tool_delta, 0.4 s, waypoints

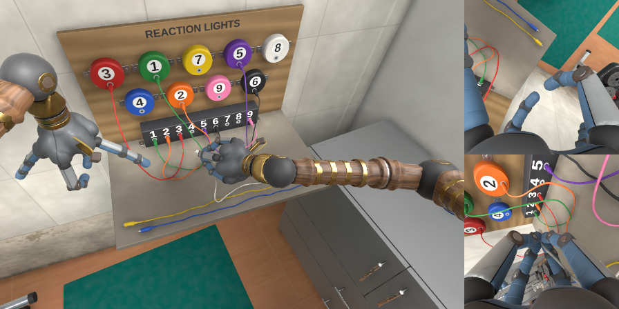R -55 689 573, -69 47 55, -18 62 -76, 1, tips 0 -12 179, 10 0 179, 0 9 180, -11 0 180. L -340 586 419, 0 100 0, 15 0 -99, 20, tips 0 20 163, 146 0 157, -1 -20 163, -146 0 157. Base. Camera 821, 3 77 64, 100 -4 0

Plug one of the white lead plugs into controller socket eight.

R584464491525519513499t500510494i486500492m500485491r515500491 L499500500500500500501t500500500i500500500m500500500r500500500 B500500500
